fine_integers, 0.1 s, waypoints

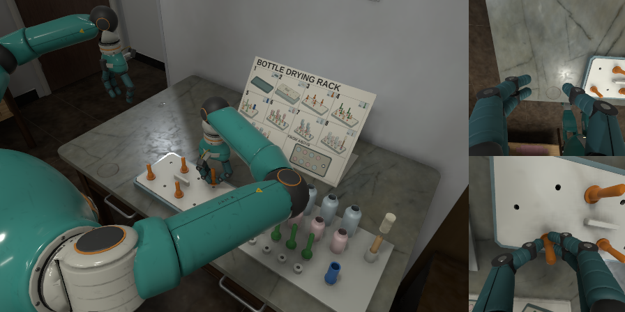R 513 -65 827, -2 4 -100, -23 97 4, 6, tips 0 -13 144, 12 9 146, -12 13 146. L 522 314 963, 0 1 -100, 0 -100 -1, 49, tips 0 33 145, 12 -33 146, -12 -33 147. Base. Camera -6 -512 1508, 61 44 -66, 60 -80 1
51304,-6524,82659,3627,-31018,-638,637,0,-1260,14428,1152,914,14563,-1151,1262,14648,52170,31422,96284,-31322,-63,-32,4893,0,3344,14498,1151,-3257,14642,-1152,-3260,14674,0,0,0

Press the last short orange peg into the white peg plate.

51306,-6688,82692,3635,-31068,-700,0,0,-373,14047,1151,405,14355,-1151,318,14297,52191,31307,96267,-31326,-231,-27,4946,0,3373,14482,1151,-3269,14629,-1151,-3272,14661,-30,-23,1
